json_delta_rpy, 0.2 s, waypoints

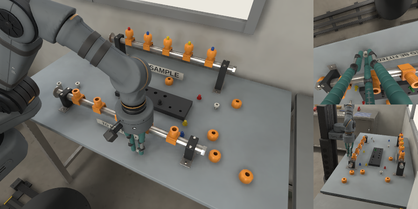R 297 -411 32, 0 0 -100, -46 89 0, 18. Base. Camera -5 -618 600, 64 30 -71, 43 -90 1

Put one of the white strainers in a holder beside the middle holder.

{"arm": {"position": {"x": 0.6, "y": 0.2, "z": 1.8}, "rotation": {"roll": -0.3, "pitch": -0.4, "yaw": 0.3}, "grip": 0.13}, "base": {"forward": 0.0, "left": -0.3, "turn_left": 0.0}}
